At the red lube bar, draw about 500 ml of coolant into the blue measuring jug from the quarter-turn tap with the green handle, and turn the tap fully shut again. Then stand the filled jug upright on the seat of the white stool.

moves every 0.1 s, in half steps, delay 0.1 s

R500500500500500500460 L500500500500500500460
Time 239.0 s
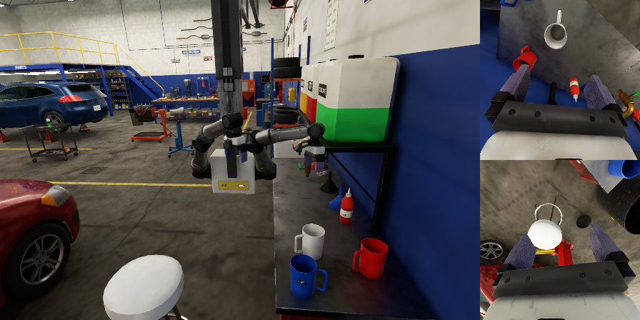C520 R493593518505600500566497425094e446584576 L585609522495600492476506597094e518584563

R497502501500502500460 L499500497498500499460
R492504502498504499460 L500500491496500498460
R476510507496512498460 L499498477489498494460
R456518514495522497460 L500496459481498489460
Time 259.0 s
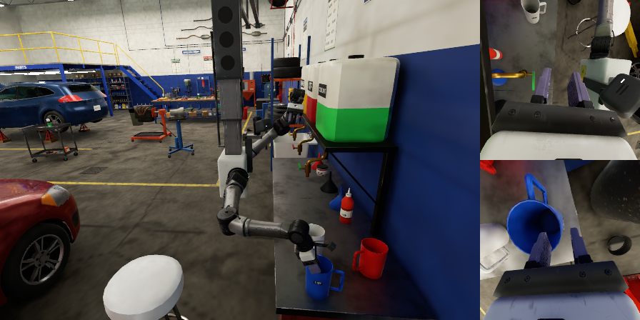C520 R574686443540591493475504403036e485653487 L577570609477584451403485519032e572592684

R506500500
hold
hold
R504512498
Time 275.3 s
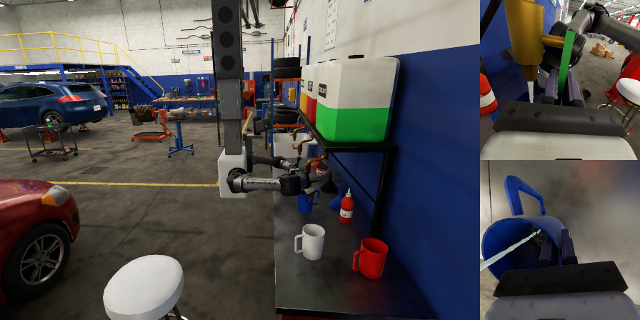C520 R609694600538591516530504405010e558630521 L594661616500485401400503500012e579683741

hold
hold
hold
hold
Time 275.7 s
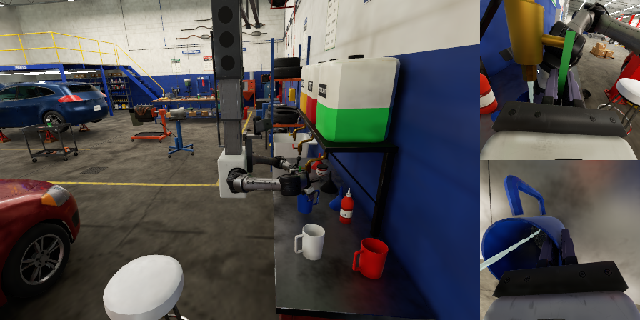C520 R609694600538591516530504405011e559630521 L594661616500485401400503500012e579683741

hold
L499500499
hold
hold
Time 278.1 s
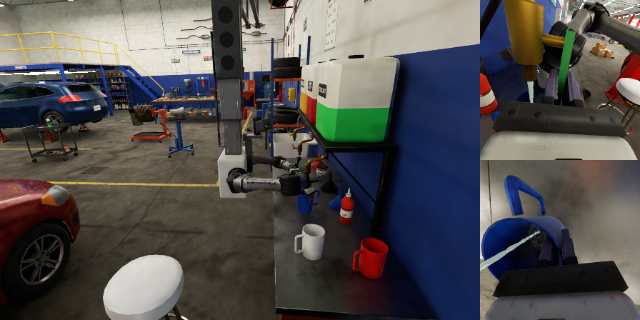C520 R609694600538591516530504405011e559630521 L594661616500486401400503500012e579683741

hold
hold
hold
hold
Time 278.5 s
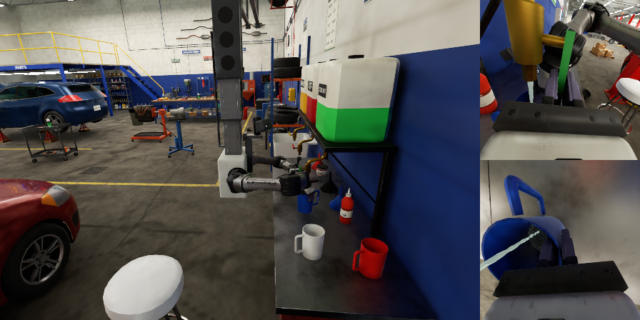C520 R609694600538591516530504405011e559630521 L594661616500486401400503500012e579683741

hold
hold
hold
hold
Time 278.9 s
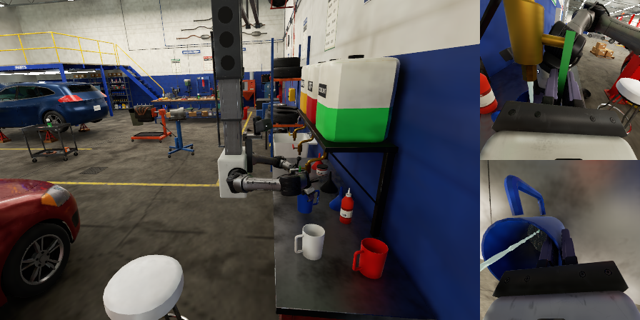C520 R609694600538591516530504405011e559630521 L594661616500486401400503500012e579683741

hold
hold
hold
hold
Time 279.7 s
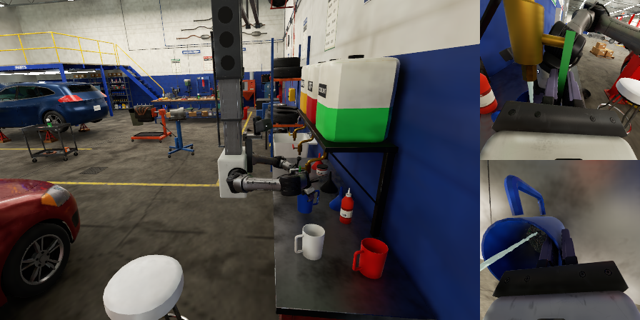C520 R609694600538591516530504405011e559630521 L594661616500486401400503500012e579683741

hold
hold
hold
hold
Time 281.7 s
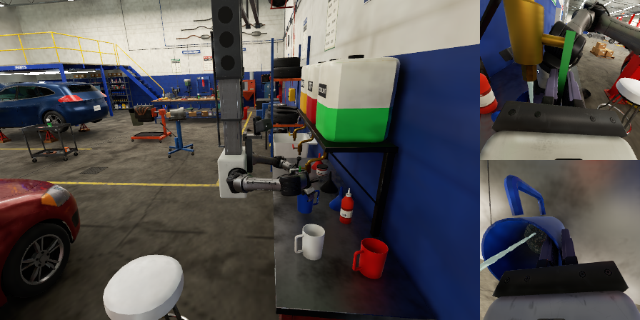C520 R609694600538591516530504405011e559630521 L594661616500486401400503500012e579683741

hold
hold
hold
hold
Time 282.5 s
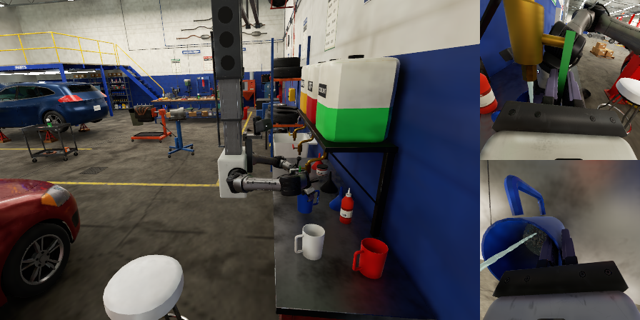C520 R609694600538591516530504405011e559630521 L594661616500486401400503500012e579683741

hold
hold
hold
hold
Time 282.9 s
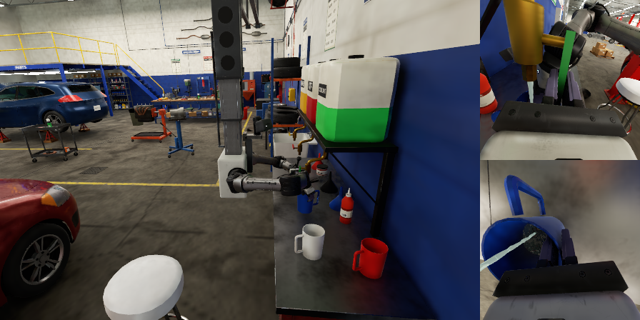C520 R609694600538591516530504405011e559630521 L594661616500486401400503500012e579683741

hold
hold
hold
hold
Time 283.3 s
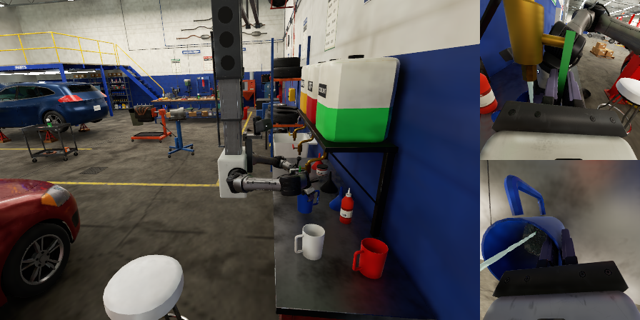C520 R609694600538591516530504405011e559630521 L594661616500486401400503500012e579682741

hold
hold
hold
hold
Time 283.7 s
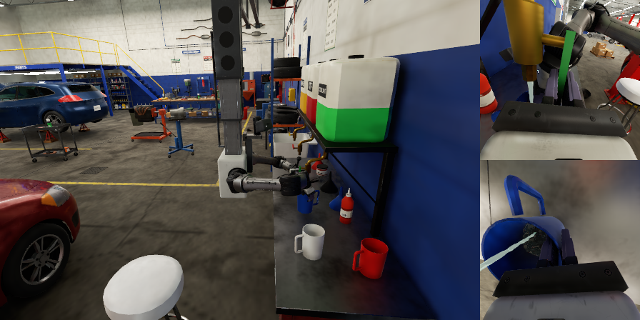C520 R609694600538591516530504405011e559630521 L594661616500486401400503500012e579682741

hold
hold
hold
hold
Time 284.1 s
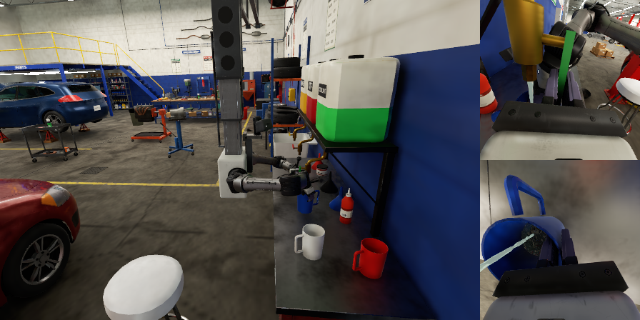C520 R609694600538591516530504405011e559630521 L594661616500486401400503500012e579682741

hold
hold
hold
hold
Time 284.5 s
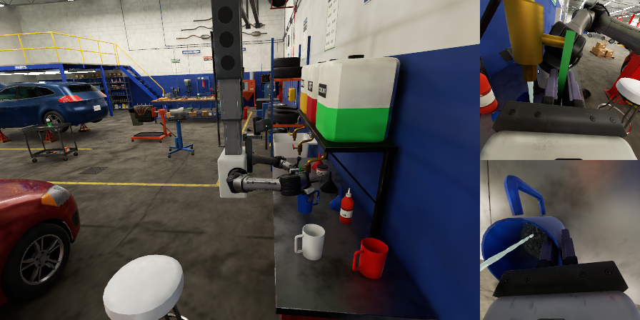C520 R609694600538591516530504405011e559630521 L594661616500486401400503500012e579683741

hold
hold
hold
L500500503508496497500
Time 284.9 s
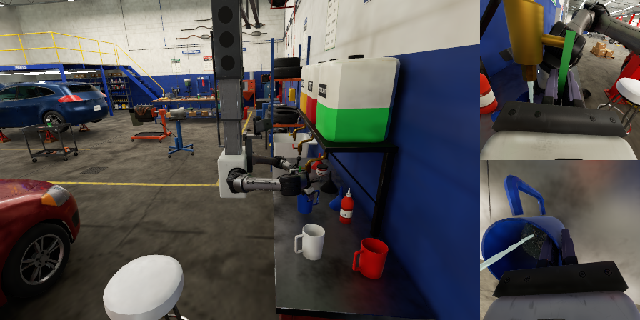C520 R609694600538591516530504405011e559630521 L594661616500486401400503500012e579682741

L499500507520496497500
L499500513531496493500
L501498517537498493500
L501496520539498493500
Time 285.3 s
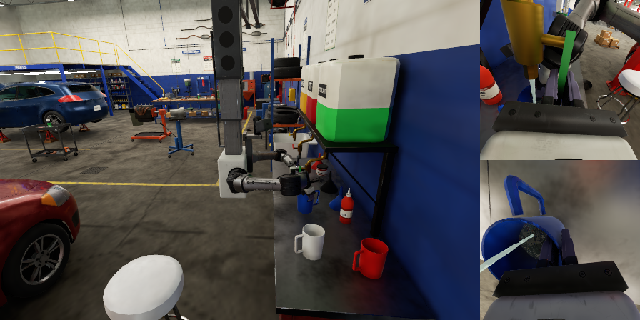C520 R610694600538591516530504405011e559630521 L594661618500504400400505500012e581660745

L501496520541498492500
L501494520541496492500
L501492517539498490500
L501490517538498492500
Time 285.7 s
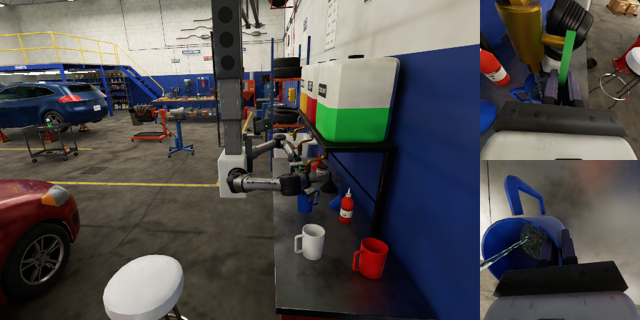C520 R610694600538591515530504405011e559630521 L594660622500533405400507502012e579630745

L502488518539498490500
L501488517539498490500
L502486516539498490500e462392464
L500484514539498490500e461402460
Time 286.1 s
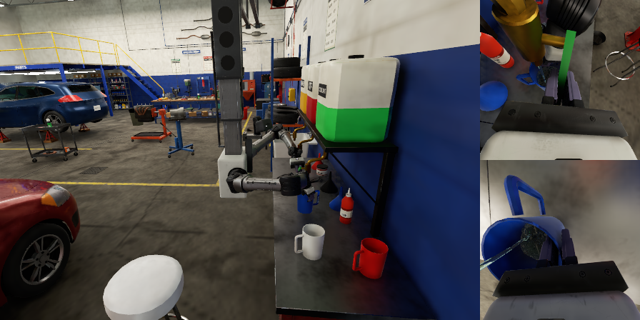C520 R609694600538591515530504405011e559630521 L595658626502558418401509505012e573609739

L500484514539498490500e462412459
L502482513537500490500e465422456
L500482511537500490500e465428453
L502480510538500489500
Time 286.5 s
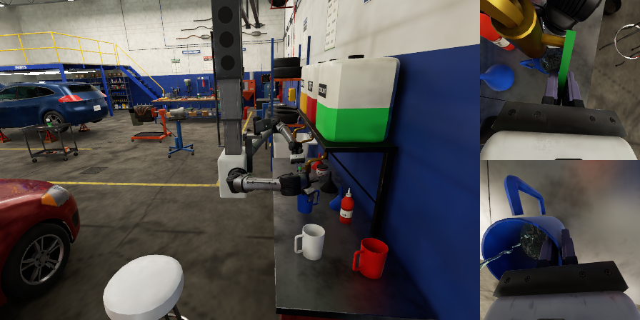C520 R609694600538591515530504405011e559630521 L595656628503578437401510508011e567594730

L500480508538500489500
L502480507535500489500
L500482506528502491500
L500486503521502489500
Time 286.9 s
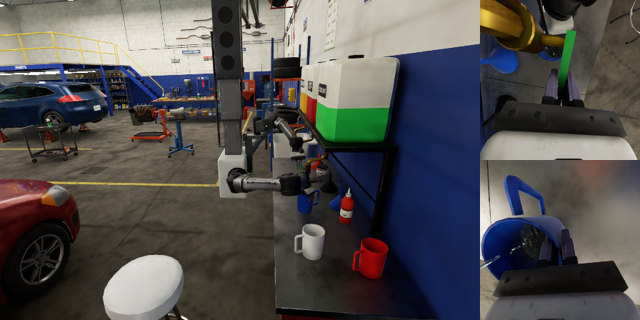C520 R609694600538591515530504405011e559630521 L595652630506591459401511510011e562585721

L499488501514502491500
L500492500508502491500
hold
hold
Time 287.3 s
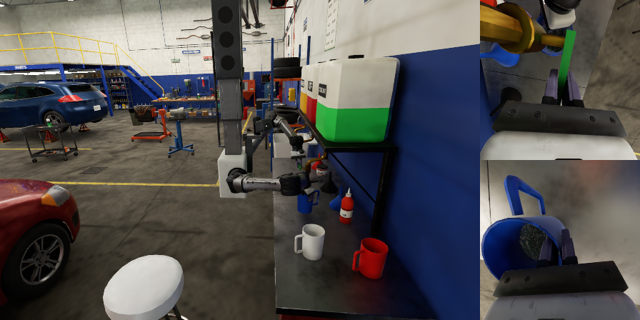C520 R609694600538591515530504405011e559630521 L595652630507593464401511511012e561583718

L500494500503502494500
hold
hold
L500500500500500500500
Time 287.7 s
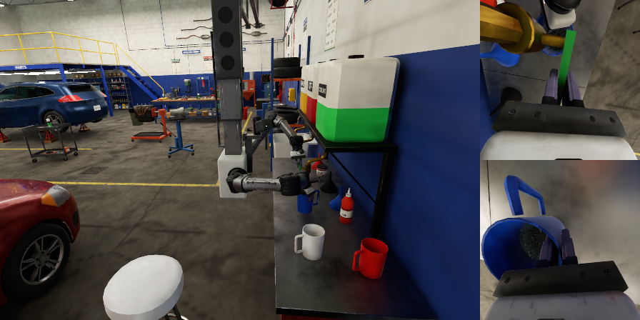C520 R609694600538591515530504405011e559630521 L595652630507593464401511511012e561583718

hold
hold
hold
L500500500500500500500
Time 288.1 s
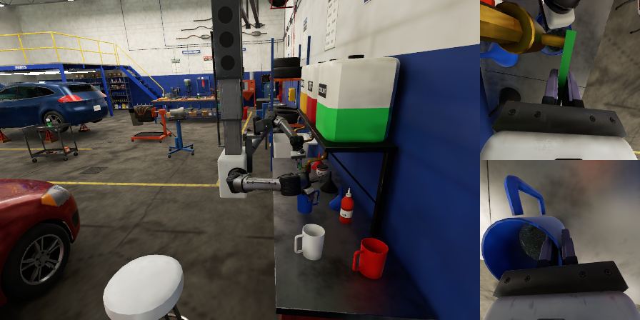C520 R609694600538591515530504405011e559630521 L595652630505593464401510511011e562584718

hold
hold
hold
L500500500500500497519
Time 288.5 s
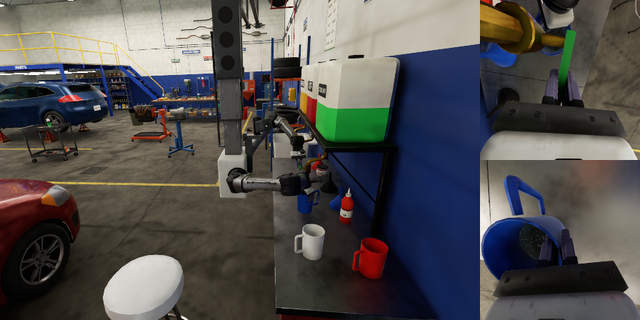C520 R609694600538591515530504405011e559630521 L595652630503593465401508511011e562585719

hold
hold
hold
hold
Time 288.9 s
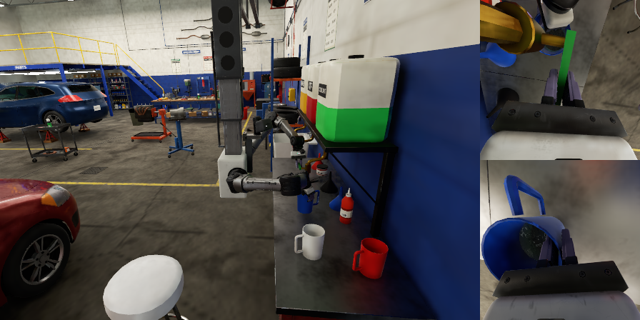C520 R609694600538591515530504405011e559630521 L595652630504593465401508511022e562585718

hold
L503500500500500497500
L501494501500500494500
L500486500500502492500
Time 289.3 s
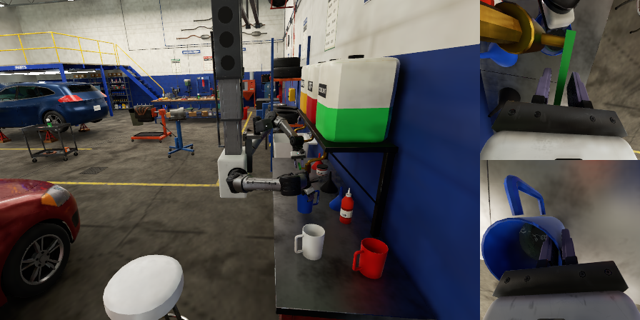C520 R609694600538591515530504405011e559630521 L595651630506593465401510511030e562584718

R499496499 L499472501498502493500
R497496494 L499458501496500496500
R487494482503502500500 L497448503494500500500
R475494465503504500500 L493446502494500500500
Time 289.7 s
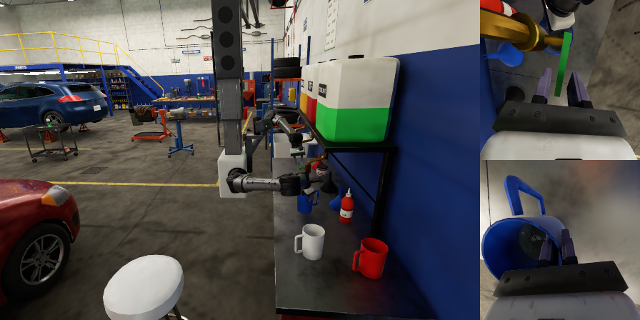C520 R608694598539591516530504405011e557630520 L595644631509592462402514512030e559582721

R461492442501506501500 L484450493494500500500
R450490425501508501500 L473456485e477482498
R444488414501508501500 L464462480499500501500e476478488
R439490410504508501500 L460466476
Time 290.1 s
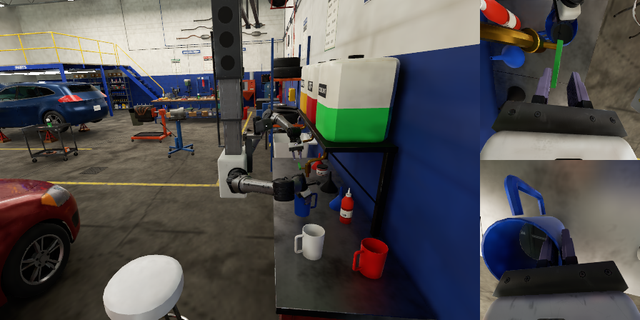C520 R599693584539591514525504403011e544632507 L590634629508591460402514511030e554579722

R439492410504510501500e398518434 L458468474
R439494413503510500500e394522441 L458468474
R448492424501508501500e401522451 L458468477
R458494436501506501500 L463470478
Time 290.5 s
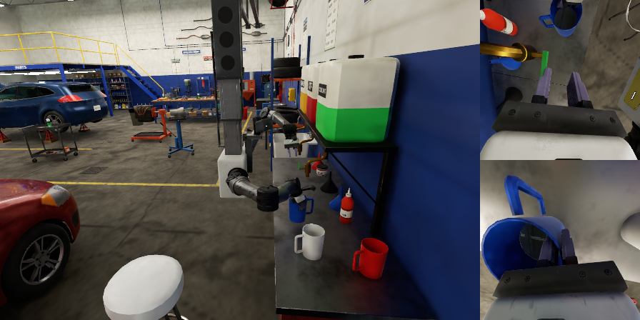C520 R586692566540591512519504402011e523636494 L581627624508591460402514511030e550575719

R472494457503504500500 L471476484
R487496476503504500500 L481484488
R494496492 L491492495
hold
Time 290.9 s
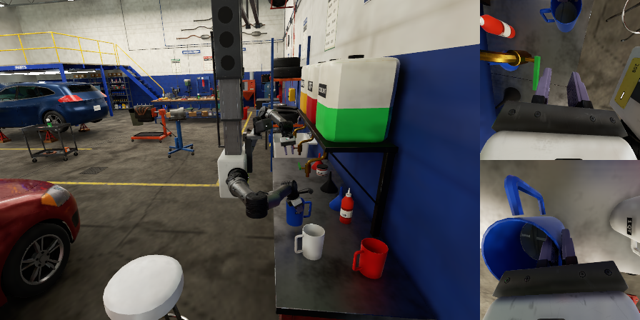C520 R582692560540591511516505401011e514639491 L576624621508591460402514511030e547573717

R500496500
hold
hold
hold
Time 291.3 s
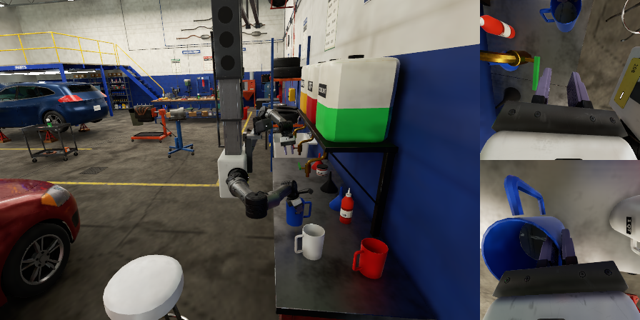C520 R582692560540591511516505401011e514639491 L576624621508591460402514511030e547573717

R500496500503500500500
B500500495
B500500488
B500500480
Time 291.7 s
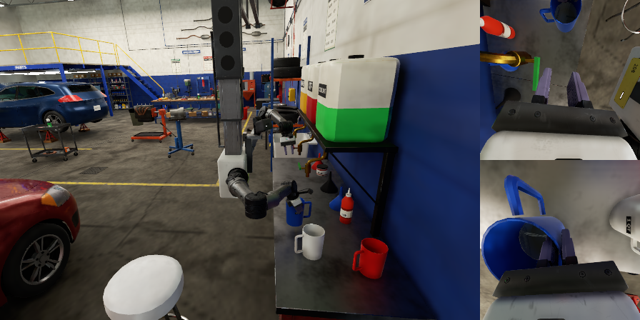C520 R581692559540591511515505401011e512639490 L576624620507591460402514513030e548573716

B500500472
B500500464
B500500456
B500500450
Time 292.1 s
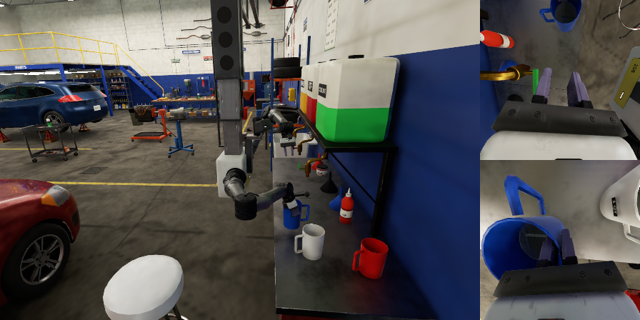C520 R573692550541591507505505400011e497639489 L573624611503591459403514522030e556573709

B500500443
B500500438
B500500432
B500500427
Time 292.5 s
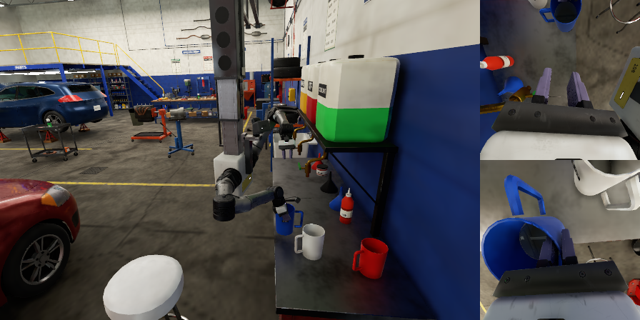C520 R555691535541591499487505401011e470639489 L567624596496591459409514539030e567573696

B500500423
B500500419
B500500417
B500500415
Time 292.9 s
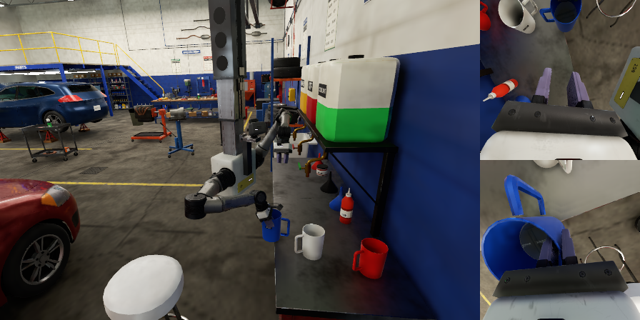C520 R529691522540591490465505407011e435639497 L554624578487591461421514559030e578573675

B500500414
B500500413
B500500414
B500500416
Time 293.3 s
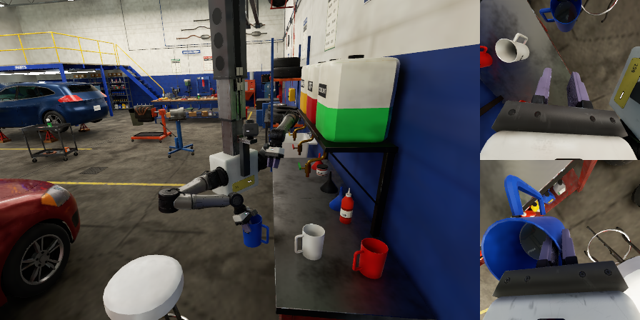C520 R498691515536591480442505419011e401639514 L537624563477591466438514577030e584573651

R500496500502500500500 B500500418
B500500420
B500500423
B500500428
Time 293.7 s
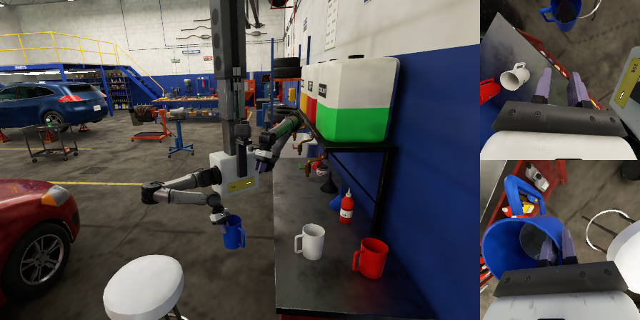C520 R468691515530591472425505434011e374639537 L517624553470591472458514590030e583573628

B500500433
B500500438
B500500445
B500500451
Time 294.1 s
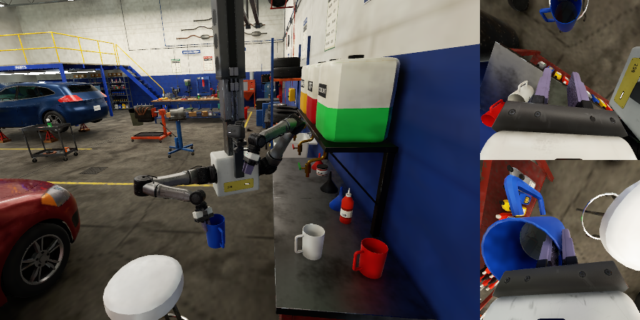C520 R446691520525591467414505449011e357639559 L501624548466591478475514596030e580573610

B500500458
B500500465
R502498499502500499500 B500500474
B500500482
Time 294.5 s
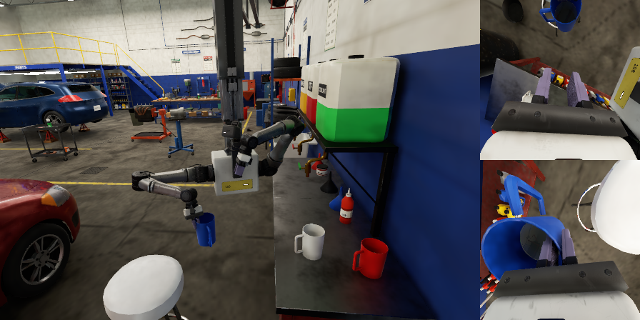C520 R434692525521591465409505458011e349639572 L491624547463591482485514598030e576573600

B500500490
R500496500501500497500
hold
hold
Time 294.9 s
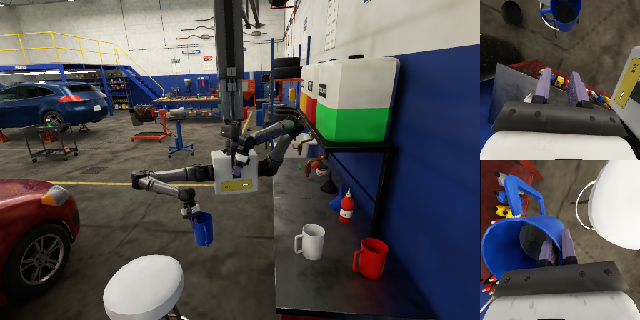C520 R432692526520591465409505460011e348639575 L489624547463591482487514598030e575573599

R495496496
R486498492502502499500
R465500482502504499500
R443502470501506497500
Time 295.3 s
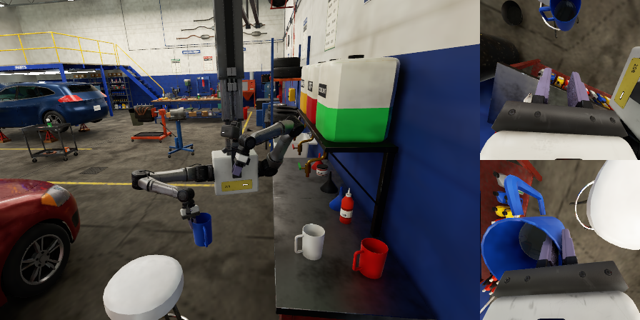C520 R429692524520592465408505461011e347640577 L490624547463591482487514598030e575573599

R423504457499508498500
R411506450499510498500
R405506447501510497500
R405504447501510497500
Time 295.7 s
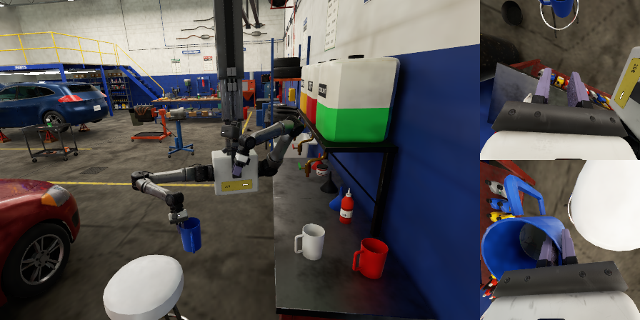C520 R411694514518591464406505467011e342646586 L490624547463591482487514598030e575573599

R405506447499510498500
R405506447499510498500
R405506447499510498500
R405504447499510498500e502498503
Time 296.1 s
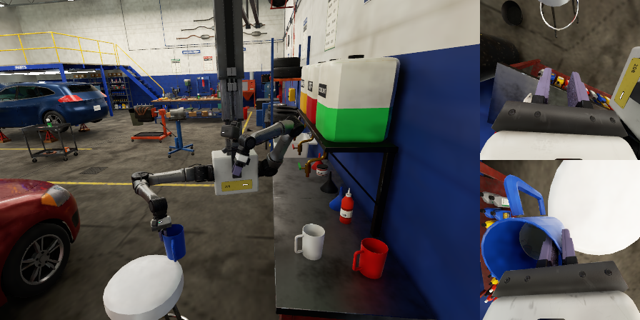C520 R391696504515591462404505473011e340649590 L490624547463591482487514598030e575573599

R405504447499512498500
R407504448501510497500
R415512452502508499500
R424516456500506500500
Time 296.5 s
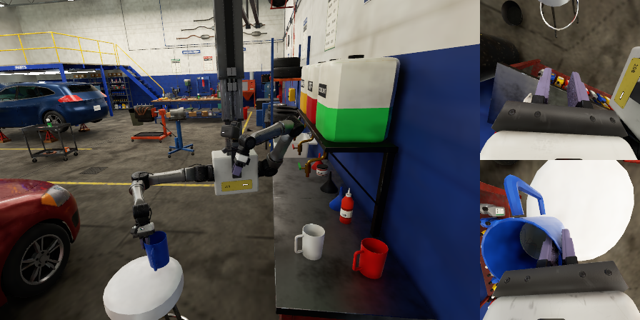C520 R371699493513591461402505480011e341648588 L489624547463591482487514598030e575573599

R439522463499504498500
R448528471
R459530476
R469530482
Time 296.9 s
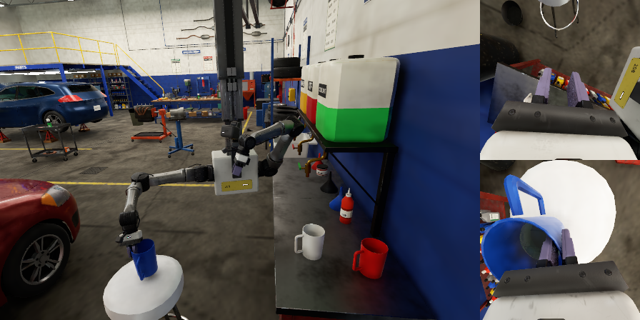C520 R359705487512591460402505482011e342649584 L490624547463591482487514598030e575573599

R481524488
R491518494
R496512498
R499510498
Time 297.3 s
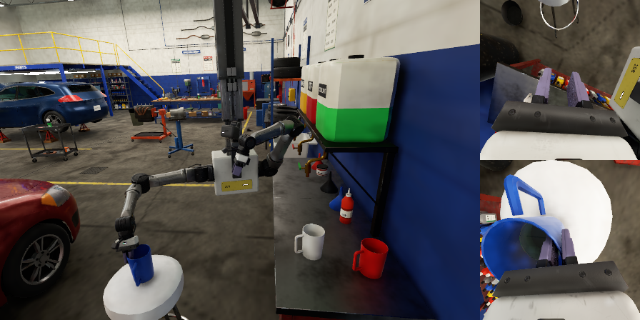C520 R357710485512591460402505482011e343649582 L490624547463591482487514598030e575573599

R500504500
R500498500
hold
hold
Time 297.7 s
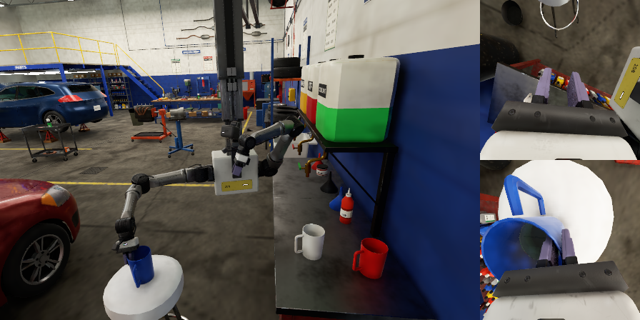C520 R357711485512591460402505482011e343650582 L490624547463591482487514598030e575573599

hold
hold
R498494501
hold
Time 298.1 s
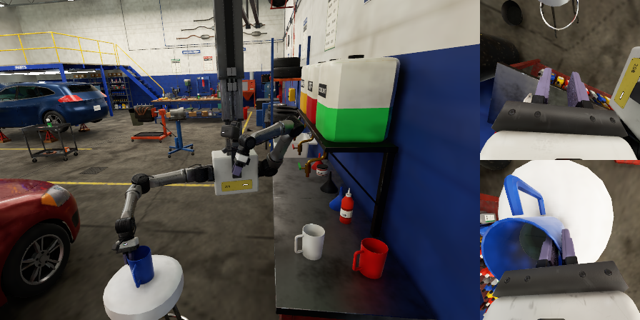C520 R357711485512591460402505482011e343650582 L490624547463591482487514598030e575573599

hold
R497496499
hold
hold
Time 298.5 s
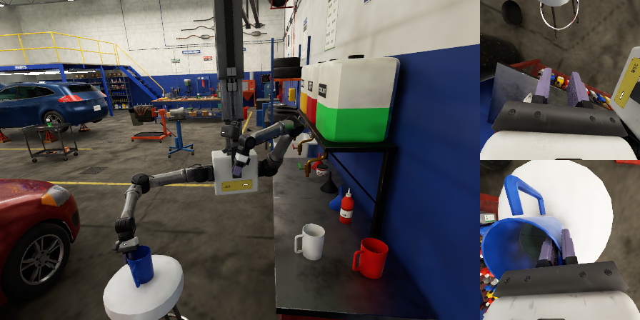C520 R356711485512591460402505482011e343650582 L490624547463591482487514598030e575573599

R500500500
R500506500
R500496500
hold
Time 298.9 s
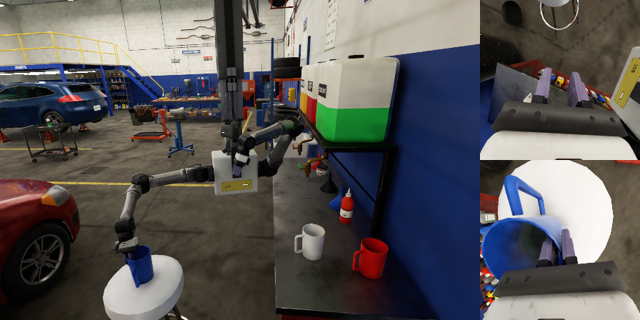C520 R356711485512591461402506482011e343650582 L489624547463591482487514598030e575573599

hold
hold
hold
hold
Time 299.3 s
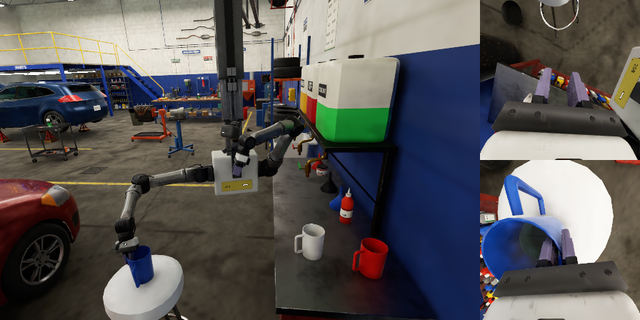C520 R356711485512591461402505482011e343650582 L490624547463591482487514598030e575573599

R500500500500500500525
hold
hold
R500500500500502500500
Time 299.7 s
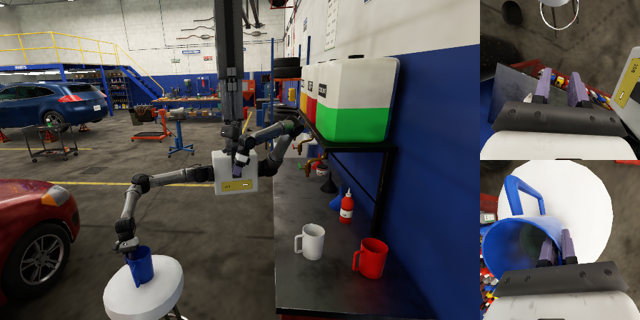C520 R356711485512591461402505482011e343650582 L489624547463591482487514598030e575573599

hold
R498500501
hold
hold
